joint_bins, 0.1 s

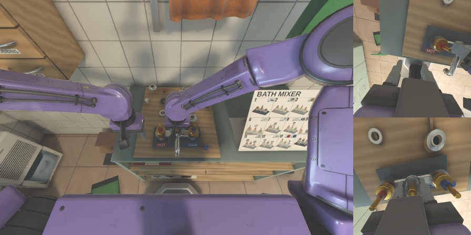R joints 134 1 46 113 -46 -49 96, 398 -2 90, 11 0 -99, -1 -100 0, 40. L joints 155 36 34 138 -39 -64 83, 335 157 163, -1 0 -100, 2 -100 0, 51. Torso joints 687. Base. Head 0 57. Camera 120 0 629, 54 0 -84, 0 -100 0

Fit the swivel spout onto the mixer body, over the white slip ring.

129 127 128 129 127 129 129 149 128 128 128 128 128 128 128 139 128 128 128 128 128 128
